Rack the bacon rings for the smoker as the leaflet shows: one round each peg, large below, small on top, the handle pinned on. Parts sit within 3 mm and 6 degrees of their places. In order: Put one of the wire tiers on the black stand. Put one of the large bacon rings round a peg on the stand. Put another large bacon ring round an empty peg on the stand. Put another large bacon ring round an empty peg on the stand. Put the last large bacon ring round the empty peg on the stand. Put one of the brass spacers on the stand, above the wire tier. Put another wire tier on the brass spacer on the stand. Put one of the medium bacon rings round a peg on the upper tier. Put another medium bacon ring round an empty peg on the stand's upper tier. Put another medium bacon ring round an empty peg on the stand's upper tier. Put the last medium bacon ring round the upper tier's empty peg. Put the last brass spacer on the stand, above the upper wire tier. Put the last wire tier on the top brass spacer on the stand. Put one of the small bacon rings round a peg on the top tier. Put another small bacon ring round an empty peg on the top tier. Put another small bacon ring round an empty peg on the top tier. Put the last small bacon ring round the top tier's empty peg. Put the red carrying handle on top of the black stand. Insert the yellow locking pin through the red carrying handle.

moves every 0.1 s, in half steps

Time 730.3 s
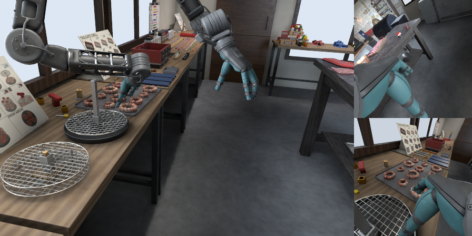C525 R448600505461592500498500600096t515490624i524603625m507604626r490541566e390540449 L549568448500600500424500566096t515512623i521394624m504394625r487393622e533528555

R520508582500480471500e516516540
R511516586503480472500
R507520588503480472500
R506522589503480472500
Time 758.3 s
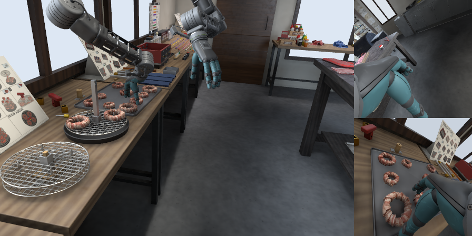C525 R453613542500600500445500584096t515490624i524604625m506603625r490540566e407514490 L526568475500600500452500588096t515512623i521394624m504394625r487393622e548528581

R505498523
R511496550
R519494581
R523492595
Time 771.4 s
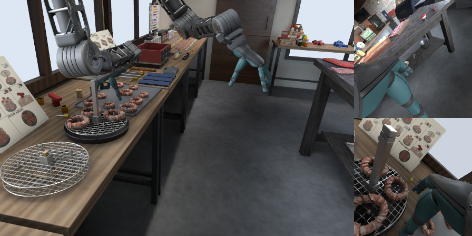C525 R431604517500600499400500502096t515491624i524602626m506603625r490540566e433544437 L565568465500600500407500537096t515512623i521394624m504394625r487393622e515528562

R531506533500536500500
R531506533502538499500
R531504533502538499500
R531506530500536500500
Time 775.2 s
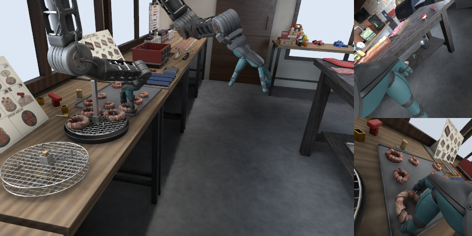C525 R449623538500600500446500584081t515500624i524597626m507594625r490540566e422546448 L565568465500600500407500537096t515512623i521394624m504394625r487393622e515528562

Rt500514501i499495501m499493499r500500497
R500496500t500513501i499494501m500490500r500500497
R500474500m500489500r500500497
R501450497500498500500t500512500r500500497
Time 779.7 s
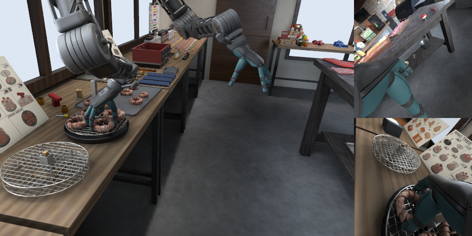C525 R437613472500600500416500445076t515502625i524594626m506593625r490544555e446531409 L565568465500600500407500537096t515512623i521394624m504394625r487393622e515528562

Rt500497500i500503500m500503500
Rt500497500i500504500m500503500
Ri500502500
Rt500498500i500498500m500503500r500499502
R500498500t500497500i500499500r500499505
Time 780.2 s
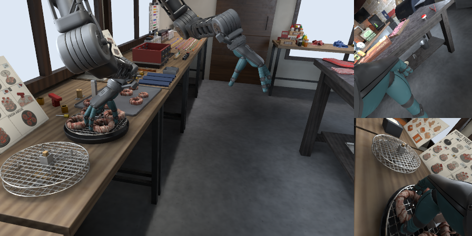C525 R437613472500600500416500445083t515498624i524597626m506596625r490543556e446531409 L565568465500600500407500537096t515512623i521394624m504394625r487393622e515528562

R502486499r500499505
R502470499r500499505
R502456499i500501499r500499504
R499450498r500498504
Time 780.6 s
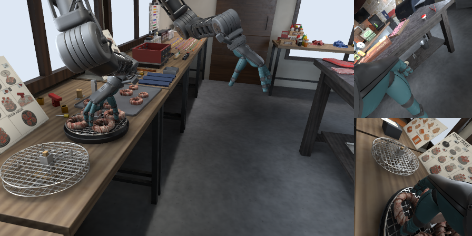C525 R437607472500600500416500445087t514496624i524597626m506598625r490542562e447530407 L565568465500600500407500537096t515512623i521394624m504394625r487393622e515528562

R499456498r500499503
R500468500i500501500r500499502
R500484500
hold
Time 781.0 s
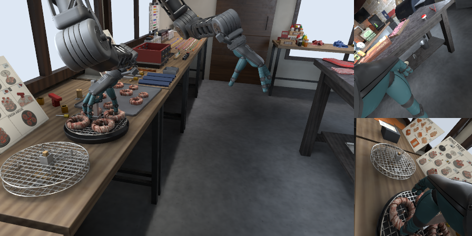C525 R437600472500600500416500445087t514496624i524598625m506598625r490540565e447529405 L565568465500600500407500537096t515512623i521394624m504394625r487393622e515528562

R500500500
hold
hold
Re529486500
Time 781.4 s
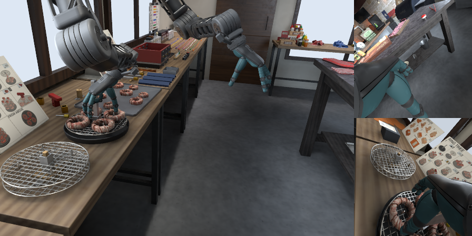C525 R437600472500600500416500445087t514496624i524598625m506598625r490540566e447529405 L565568465500600500407500537096t515512623i521394624m504394625r487393622e515528562

Re562468503
R502500499e580458510
Re579456515
Re578454521
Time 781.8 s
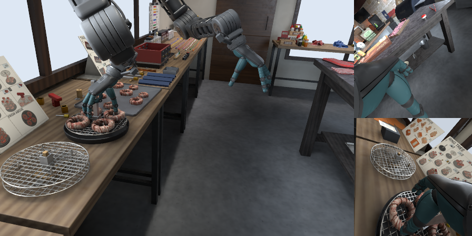C525 R437601472501600500416500445087t514496624i524598625m506598625r490540566e461522407 L565568465500600500407500537096t515512623i521394624m504394625r487393622e515528562

Re577450526
R501500497e575446535
Re572444541
Re567444547
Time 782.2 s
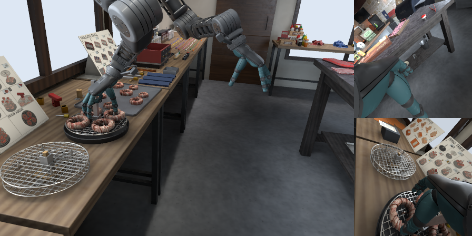C525 R437601472501600500416501445087t514496624i524598625m506598625r490540566e477511414 L565568465500600500407500537096t515512623i521394624m504394625r487393622e515528561

R499500498e553452544
Re529472526
hold
hold
hold
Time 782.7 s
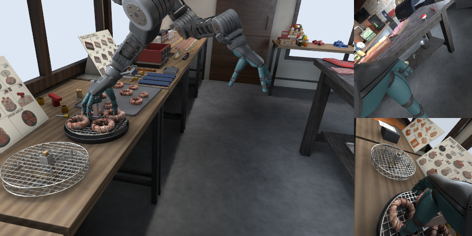C525 R437600472500600500416501445087t514496624i524598625m506598625r490540566e484504420 L565568465500600500407500537096t515512623i521394624m504394625r487393622e515528561

hold
R523492502497508499500t501511500i500488500m500488500e492502484
R547484506493516497500e484504468
R570476512490526495500t500510500i500488500m500488500e476512463
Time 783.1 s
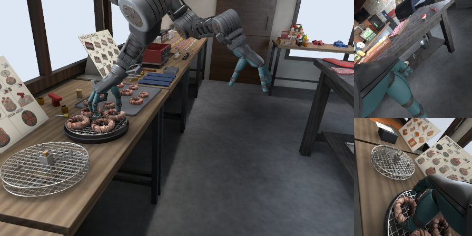C525 R443598472502600497412500452067t516506625i524587625m506587625r490540566e482505417 L565568465500600500407500537096t515512623i521394624m504394625r487393622e515528562

R574474521488532493500t500510500i500488500m500488500e473520470
R565476534487536494500t500511500i500495500m500494500e470534486
R549482547487534494500i500495500m500495500e469546508
R528488565486534497500t500502500i500497500m500497500e467558531
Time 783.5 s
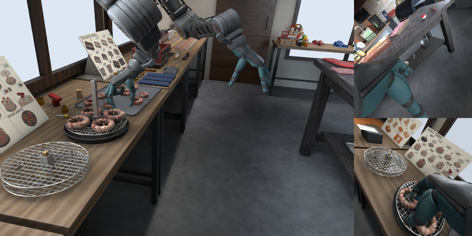C525 R455594480503599487403500475048t515516625i524579625m506579625r490540566e476511414 L565568465500600500407500537096t515512623i521394624m504394625r487393622e515528562

R511492579486536497500i500499500m500499500e475556550
R495496591486536497500t500504499i500497499m500497499
R486500595486536497500t500502500i500499500m500499500
R477502596484536498500t500505500i500497500m500497500
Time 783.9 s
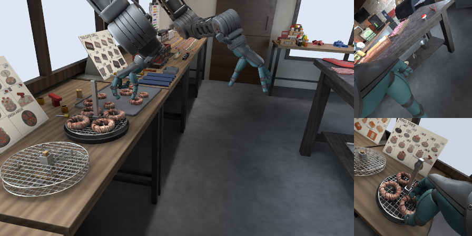C525 R454593498499597476400500501043t515518624i524576625m506576625r490540566e473521427 L565568465500600500407500537096t515512623i521394624m504394625r487393622e515528561

R468504590486534500500t500499500i500500501m500500501e466550569
R459506579487534501500e439562556
R446510568487536501500i500501500m500501500e422564546
R434516557487536501500e407560537
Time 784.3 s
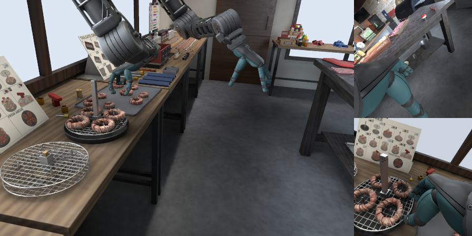C525 R444595513491594467403500526044t515517624i524576626m506576625r490540566e462532440 L565568465500600500407500537096t515512623i521394624m504394625r487393622e515528561

R423520547488536503500e408552527
R412522538489536505500e422538515
R412524533487536506500
R410524534488536508500
